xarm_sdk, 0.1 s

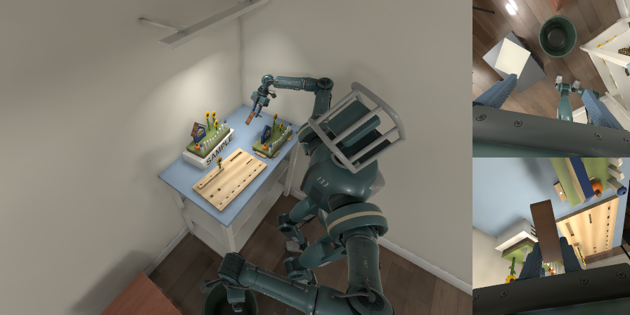R 290 -582 214, 39 25 -89, -52 85 1, 29. L 459 341 239, 0 0 -100, 0 -100 0, 110. Base. Camera 427 508 1060, 0 -66 -75, -100 7 -6
right.set_servo_cartesian([289.5, -581.7, 214.3, 179.3, 27.6, -149.0])
right.set_gripper_position(224)
left.set_servo_cartesian([459.3, 340.6, 239.1, -180.0, 0.0, 0.0])
left.set_gripper_position(850)
base.move(0.0, 0.0, 0.0)

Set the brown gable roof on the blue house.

right.set_servo_cartesian([247.3, -552.5, 227.4, 178.6, 27.3, -139.9])
right.set_gripper_position(0)
left.set_servo_cartesian([459.3, 340.6, 239.2, -180.0, 0.0, 0.0])
base.move(-0.2, -0.1, 0.0)
